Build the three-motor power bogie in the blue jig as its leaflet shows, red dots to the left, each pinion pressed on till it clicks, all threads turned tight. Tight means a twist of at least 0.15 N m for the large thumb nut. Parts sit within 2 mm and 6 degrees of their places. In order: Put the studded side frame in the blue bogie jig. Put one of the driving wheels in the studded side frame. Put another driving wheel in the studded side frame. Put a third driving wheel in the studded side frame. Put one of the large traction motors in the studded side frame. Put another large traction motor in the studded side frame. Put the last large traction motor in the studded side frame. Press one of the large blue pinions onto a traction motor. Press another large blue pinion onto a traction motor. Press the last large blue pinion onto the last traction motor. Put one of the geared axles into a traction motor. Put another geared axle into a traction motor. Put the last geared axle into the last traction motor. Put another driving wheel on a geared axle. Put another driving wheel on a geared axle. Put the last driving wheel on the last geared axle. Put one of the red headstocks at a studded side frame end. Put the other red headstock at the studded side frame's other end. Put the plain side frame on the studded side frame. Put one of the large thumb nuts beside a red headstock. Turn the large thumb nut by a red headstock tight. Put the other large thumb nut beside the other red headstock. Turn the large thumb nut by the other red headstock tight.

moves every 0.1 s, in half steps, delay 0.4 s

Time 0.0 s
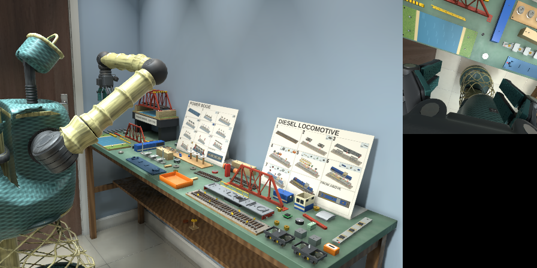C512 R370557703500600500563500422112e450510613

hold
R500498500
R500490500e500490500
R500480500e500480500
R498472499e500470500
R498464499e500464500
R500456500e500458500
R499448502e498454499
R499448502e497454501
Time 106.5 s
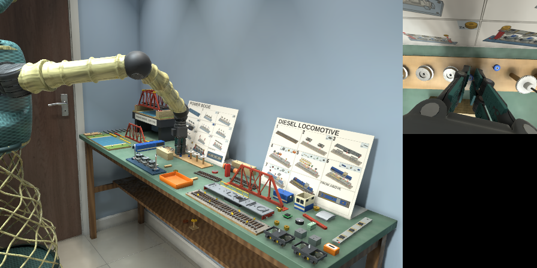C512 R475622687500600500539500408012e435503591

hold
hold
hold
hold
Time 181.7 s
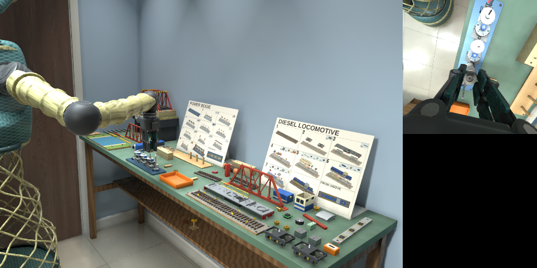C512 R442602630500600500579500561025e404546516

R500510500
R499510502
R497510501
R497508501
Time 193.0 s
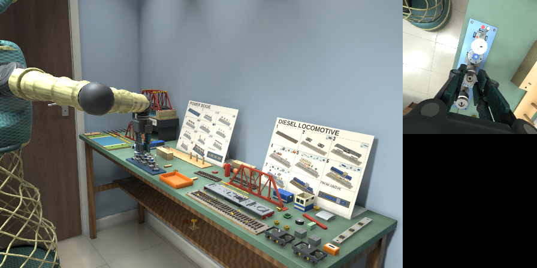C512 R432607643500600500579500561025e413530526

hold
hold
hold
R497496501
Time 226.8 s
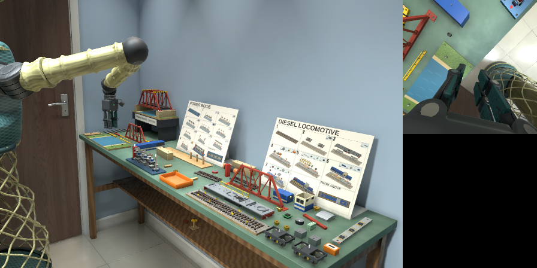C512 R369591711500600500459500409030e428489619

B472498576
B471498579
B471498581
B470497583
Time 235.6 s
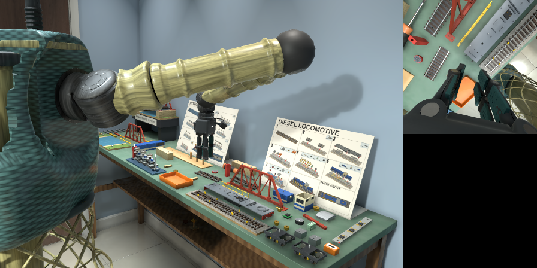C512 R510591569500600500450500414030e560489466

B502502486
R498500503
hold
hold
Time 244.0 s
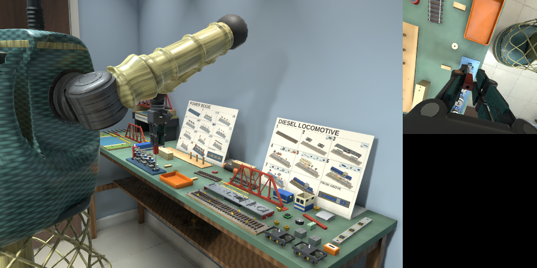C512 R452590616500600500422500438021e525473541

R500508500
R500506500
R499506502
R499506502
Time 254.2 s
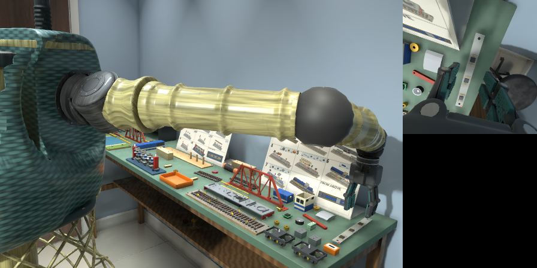C512 R632608494500600501564500423054e551518407

hold
hold
hold
R494504499
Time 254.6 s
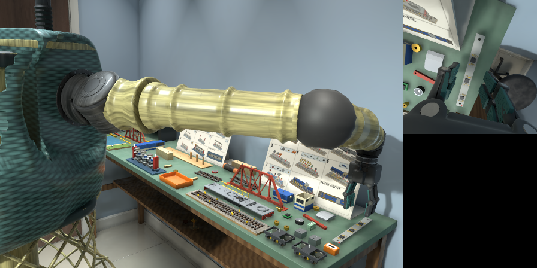C512 R632608494500600500564500423054e551518407

R491504499
R492504498
hold
hold
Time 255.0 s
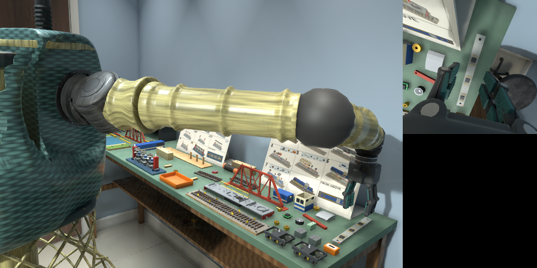C512 R632608494501600500564500423054e551518407

R496520495500498500474
R495538493500496500500
R497558494
R497566498
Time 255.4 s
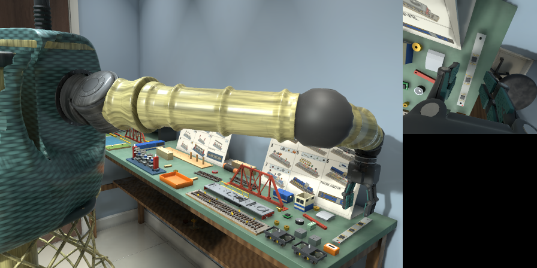C512 R631608494500600500564500423054e551518407

R496554500
R497532498
R497514498
hold
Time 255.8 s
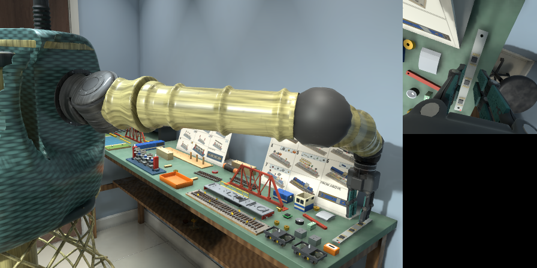C512 R631618493500600500565500424028e552517410

hold
R493500500499500502487
hold
hold
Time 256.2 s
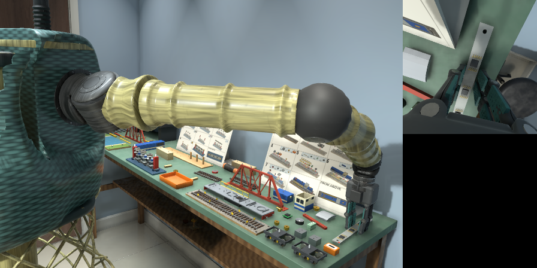C512 R632624493501600500565500424028e553517412

hold
hold
hold
R496500500500500500490
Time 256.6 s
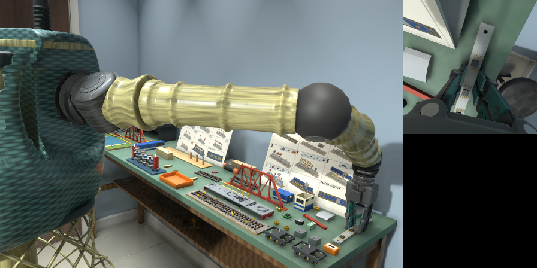C512 R631624493500600500565500424023e553516412

hold
hold
R496498500
hold
hold
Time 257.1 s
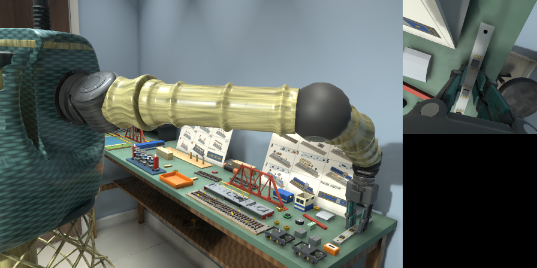C512 R632624493500600500565500424023e553516412

hold
R495482501
R495460501
R493426500
R492398498
R489386498
R482390499499502502500
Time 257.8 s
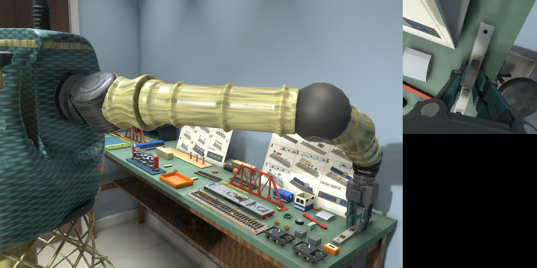C512 R632620493500600500565500424023e552517410

R471416495499516502500
R457448491499534502500
R447474488498556503500
R445490487498576503500
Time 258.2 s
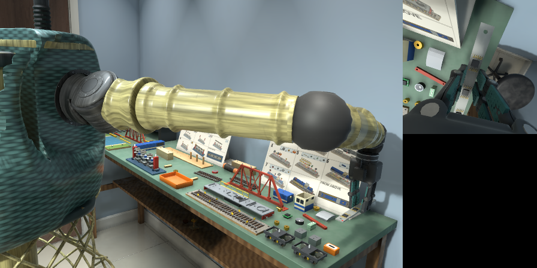C512 R631599493501600501565500424023e549521403

R443500486499588502500
R443504486499592502500
R443504486499592502500
R444502489499590502500
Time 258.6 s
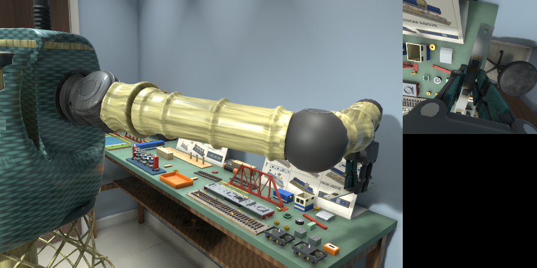C512 R621588490501600500530500404023e544530395

R443502495501588503500
R443502502501580503500
R442502508499560502500
R436500519499540502500
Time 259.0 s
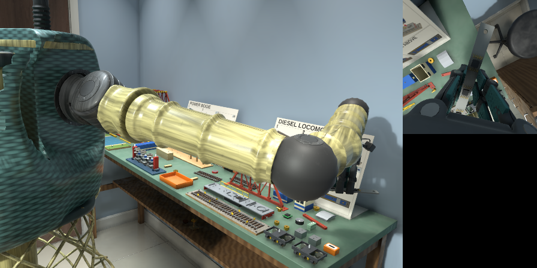C512 R609588486501600500462500408023e539541389

R423500541499522502500
R412502565
R409500582
R409500591
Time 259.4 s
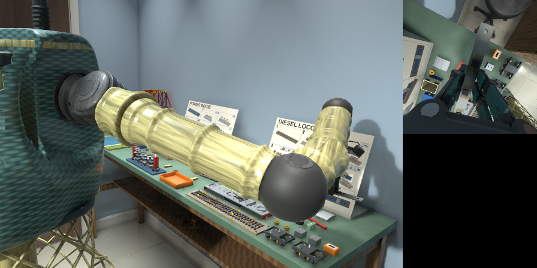C512 R596588488501600500424500435023e535547386

R410500593
R412500593
R414500594
R414502594
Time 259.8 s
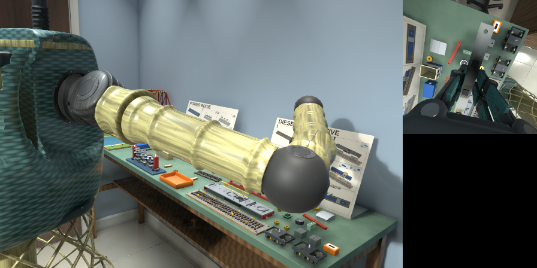C512 R579589502501600499421500438023e541537391

R415502592
R416502590
R419502589
R421502589
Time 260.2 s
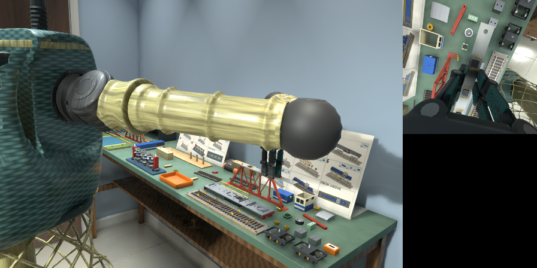C512 R559588522501600499421500438023e551514408

R420502588
R414498594e508442631
R409498595e501450634
R408498597e494458639
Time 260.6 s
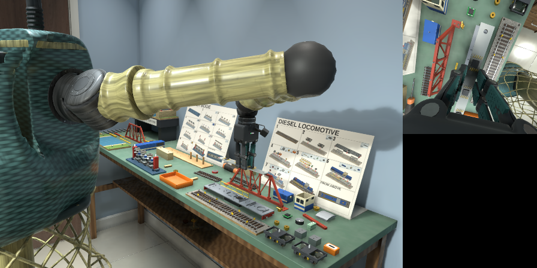C512 R539589543501600499422500438023e557493433

R410498596
R414498594
R413498595
R409498598
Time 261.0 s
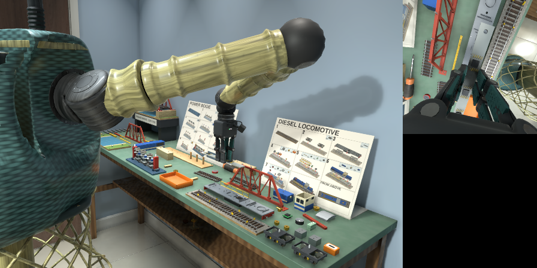C512 R521589563500600499422500438023e557481463

R408498597
R410498596
R411498594e453498618
R411498594e449504614
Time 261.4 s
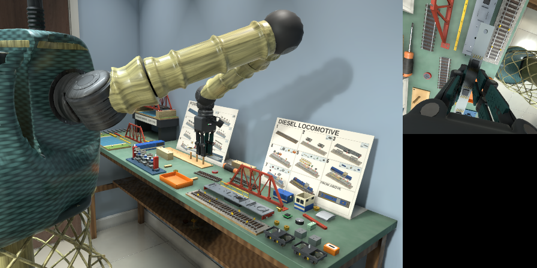C512 R502589583500600499422499438023e551474493

R410498596e443506611
R410500596
R410498596
R411498594
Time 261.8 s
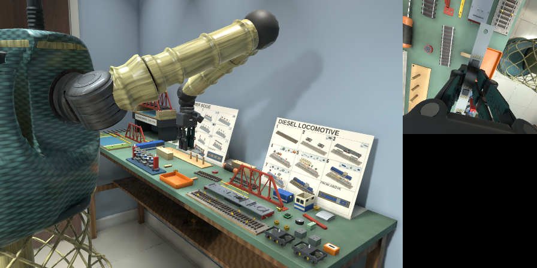C512 R480589606500600499422499438023e540473519

R410498596
R416500590
R447498557
hold
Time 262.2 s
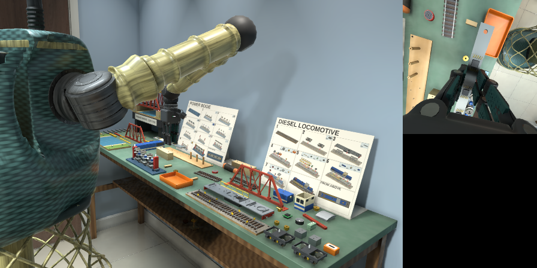C512 R462589623500600499422499438023e526475542

hold
hold
hold
hold
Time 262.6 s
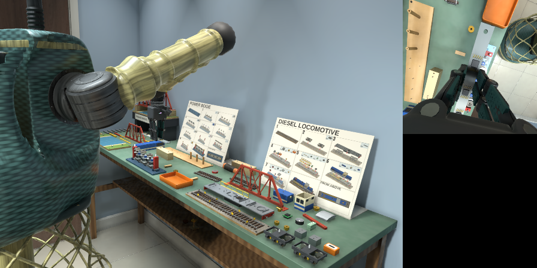C512 R448589638500600499422499438023e516477553

R501500503
R502500504
hold
hold
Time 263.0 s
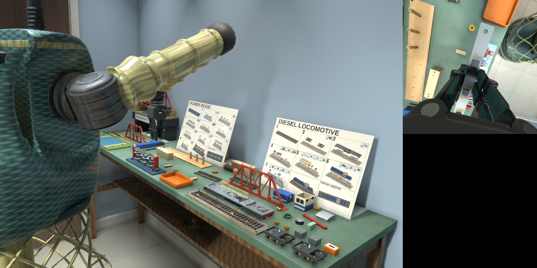C512 R448589638500600500422500438023e516477553

hold
hold
R475500527
R452504551498502499500
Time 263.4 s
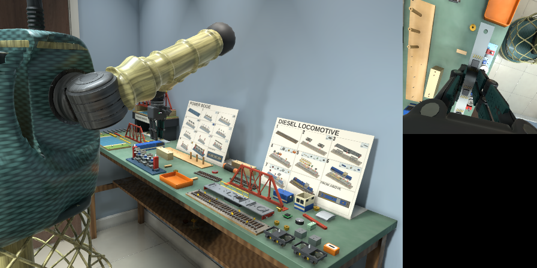C512 R449589639500600500422499438023e516478554

R455516546
R476524526501500498500
R494528506
R500528500
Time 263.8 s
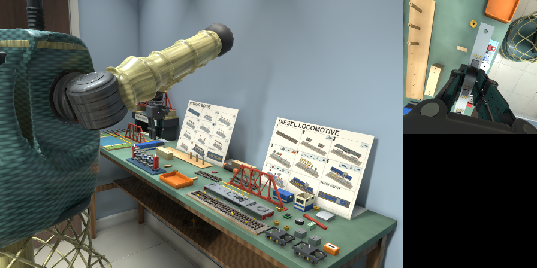C512 R442590645500600499421499438023e511479559

R500528500
R497526501
R498516499
hold
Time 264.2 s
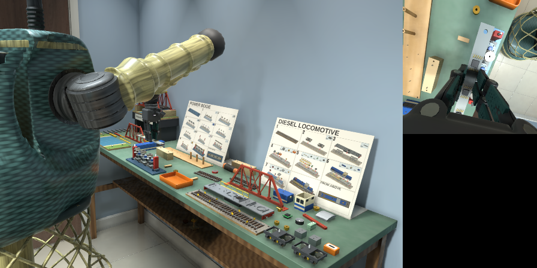C512 R441596647500600499421500438023e508483563

hold
hold
hold
hold
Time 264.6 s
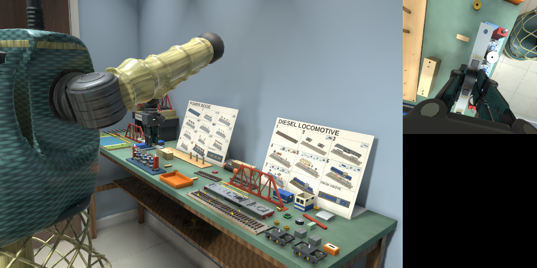C512 R441599647500600499422500438023e508485564

hold
R501498498
R502498497
hold
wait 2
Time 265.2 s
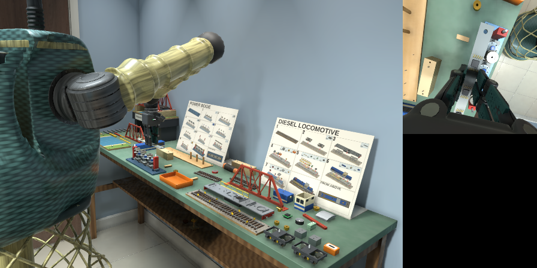C512 R441599647500600499422500438023e508485564

R494500490
R488502477
R481502464
R477504457
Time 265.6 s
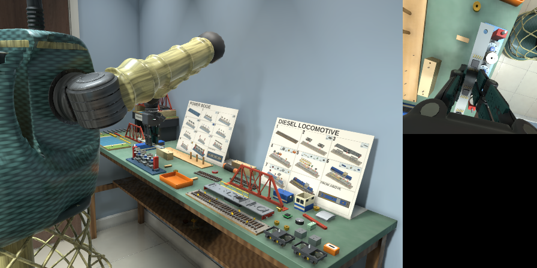C512 R441599647500600499421500438023e508485564

R480508466
R490510481
R497508494499500502500
hold
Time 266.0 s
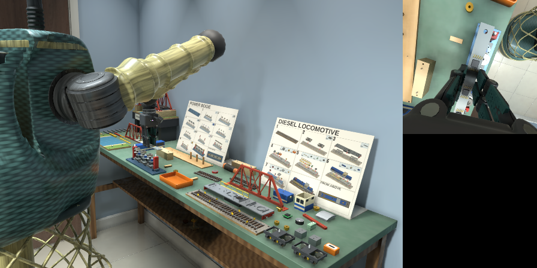C512 R437600639501600500421500438023e509482562

hold
hold
R498500499
R498502499
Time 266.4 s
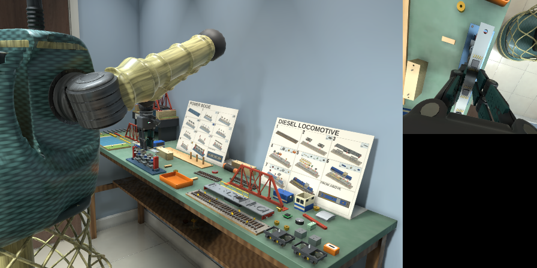C512 R436601637500600499422499438023e509483562

R498504499
R500506500502502501500
R500510500
R500512500
R500510500
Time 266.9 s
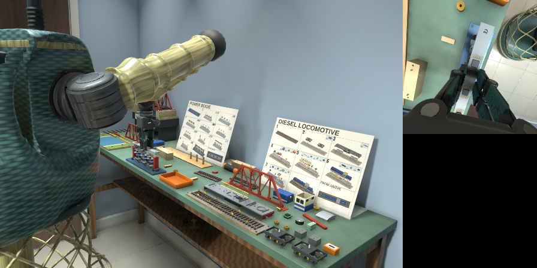C512 R436601637500600499422499438023e509483562

R500510500
R500508500
R500504500
hold
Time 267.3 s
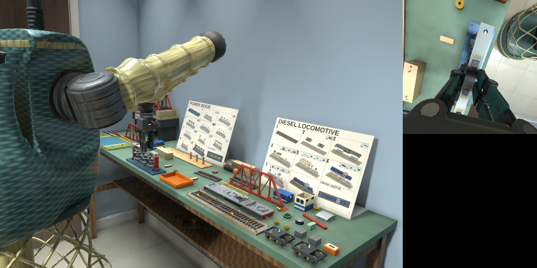C512 R436604637499600500421500439023e509484563

hold
R500502500
R500504500499500497500
R499504502
R499502502
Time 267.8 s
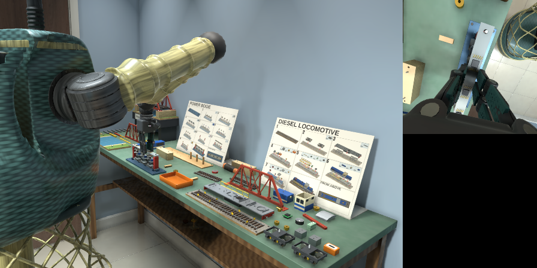C512 R436605637499600500421500439023e509485563

R500502500
R498502499
R499502497
R499504497
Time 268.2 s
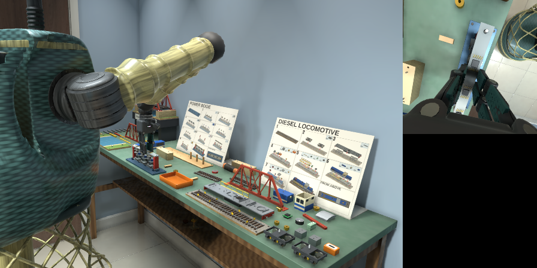C512 R436606637500600500421500439023e508485564

hold
R501502498
hold
R502502501
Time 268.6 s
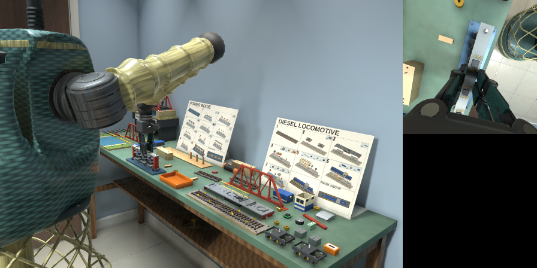C512 R436606637500600500421500439023e508485564

R502504501
R500504500
hold
hold
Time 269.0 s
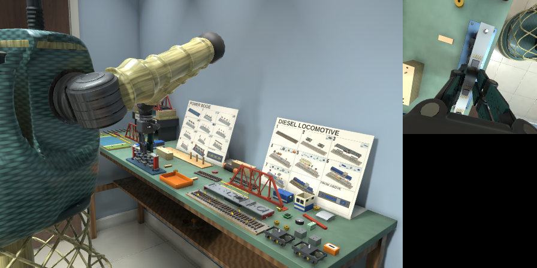C512 R436606637500600500421500439023e508485564

R500500500500500500500
hold
hold
hold
R500500500500500500510
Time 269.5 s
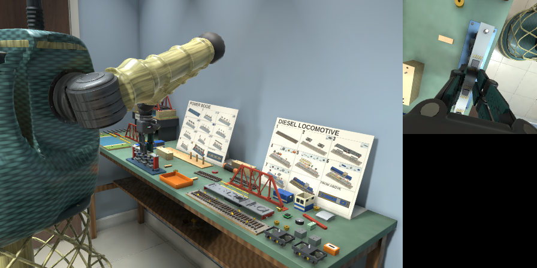C512 R436606637500600500421500439023e508485563

hold
hold
hold
R499494502
R500482500
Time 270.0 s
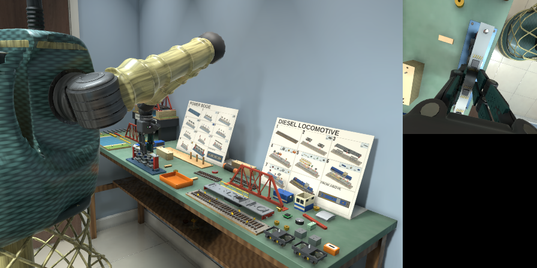C512 R436606637500600500421500439033e509485563

R501464498500500500517
R505446496
R517442491500492500500
R541460477498472499500
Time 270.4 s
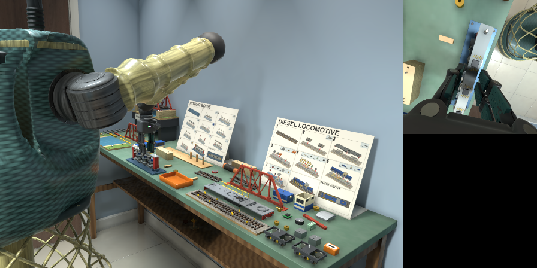C512 R436603637500600500421500439033e509484563

R566484466498448499500
R583496460500430500500
R590500455499420502500
R591500453498416499500
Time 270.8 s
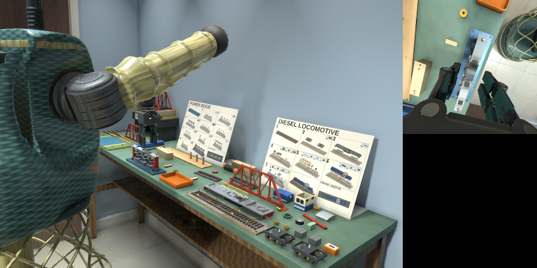C512 R440594635500600500427500431050e513479557

R588504456498420499500
R578512460498432499500
R564528470500450500500
R538552482500476500500
